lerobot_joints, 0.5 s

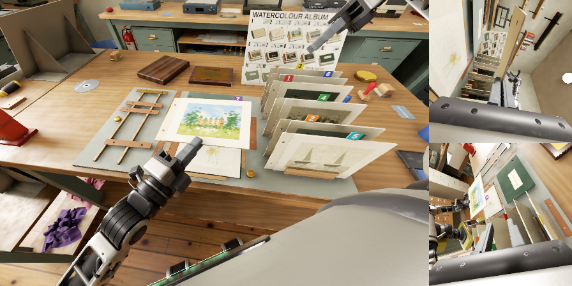R joints 103 65 -89 47 -47 111 -46, 454 -442 268, 1 72 -70, 68 -52 -52, 30. L joints -2 24 -47 130 13 -16 -86, 338 -64 141, 58 -81 8, -2 8 100, 3. Torso joints 427. Base. Head -20 52. Camera 110 -26 433, 58 -21 -79, -34 -94 0
{"right_j1.pos": 102.6, "right_j2.pos": 65.0, "right_j3.pos": -89.3, "right_j4.pos": 47.1, "right_j5.pos": -47.1, "right_j6.pos": 111.0, "right_j7.pos": -46.4, "right_grip.pos": 28, "left_j1.pos": -1.7, "left_j2.pos": 23.7, "left_j3.pos": -46.7, "left_j4.pos": 130.1, "left_j5.pos": 13.5, "left_j6.pos": -16.0, "left_j7.pos": -86.2, "left_grip.pos": 3, "t1.pos": 427.3, "forward.pos": 0.0, "left.pos": 0.0, "turn_left.pos": 0.0, "pan.pos": -20.0, "tilt.pos": 51.9}

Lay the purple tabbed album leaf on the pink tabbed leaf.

{"right_j1.pos": 101.5, "right_j2.pos": 74.5, "right_j3.pos": -86.1, "right_j4.pos": 59.9, "right_j5.pos": -51.0, "right_j6.pos": 98.0, "right_j7.pos": -61.7, "right_grip.pos": 28, "left_j1.pos": -8.6, "left_j2.pos": 24.8, "left_j3.pos": -45.8, "left_j4.pos": 126.8, "left_j5.pos": 12.2, "left_j6.pos": -10.1, "left_j7.pos": -88.1, "left_grip.pos": 0, "t1.pos": 427.4, "forward.pos": 0.0, "left.pos": 0.0, "turn_left.pos": 0.0, "pan.pos": -20.0, "tilt.pos": 51.9}
